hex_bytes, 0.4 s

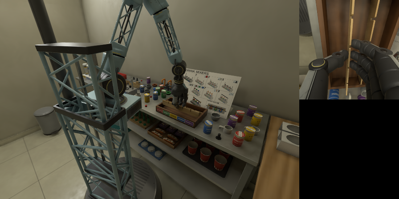R 190 485 837, 6 99 10, 66 -12 74, 0, tips 0 -12 176, 30 11 178, 0 10 178, -30 10 178. Base. Camera 1367, -1 46 89, 100 3 0

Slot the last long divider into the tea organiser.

80B7FC84D8188177FBFFF800800800800800800800800800800800800800800800
